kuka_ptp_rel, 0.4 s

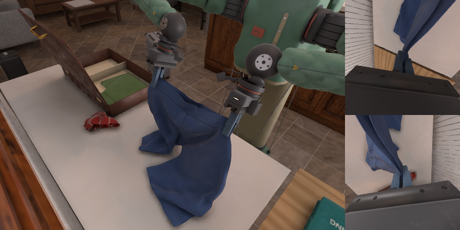R joints 111 43 -108 121 76 -74 -9, 735 -122 299, 43 0 -90, 90 0 43, 5. L joints 103 54 -98 122 73 -78 -20, 738 207 300, 43 -1 -90, -90 1 -43, 3. Torso joints 685. Base. Camera 1146 394 736, -52 -53 -67, -72 69 1

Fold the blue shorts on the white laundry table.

R: PTP_REL {A1 2.26, A2 -1.74, A3 1.92, A4 -7.18, A5 8.35, A6 -1.81, A7 -7.28}
R: GRIP(6.4)
L: PTP_REL {A1 3.12, A2 -3.00, A3 1.36, A4 -7.47, A5 7.88, A6 -2.80, A7 -5.50}
L: GRIP(0.0)
